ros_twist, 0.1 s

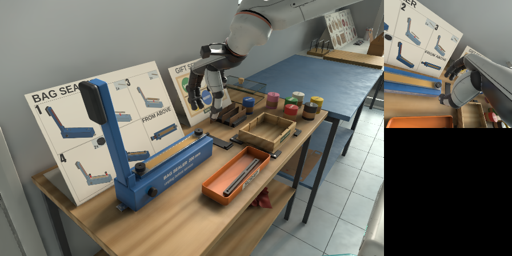R 657 117 881, 1 0 -100, 94 -33 1, 60, tips 21 25 176, 33 107 178, 9 107 178, -14 57 94, -31 55 85. Camera 230 710 1222, 55 -68 -49, -77 -63 2

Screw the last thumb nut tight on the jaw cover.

twist: {linear: {x: -0.080, y: 0.022, z: 0.096}, angular: {x: 0.00, y: -0.01, z: 0.60}}
gripper: {position: 0.060}
thumb: {thumb_x: 0.000, thumb_y: 0.000, thumb_z: 0.000}
index: {index_x: 0.000, index_y: 0.000, index_z: 0.000}
middle: {middle_x: 0.000, middle_y: 0.000, middle_z: 0.000}
ring: {ring_x: 0.000, ring_y: 0.000, ring_z: 0.000}
little: {little_x: 0.000, little_y: 0.000, little_z: 0.000}
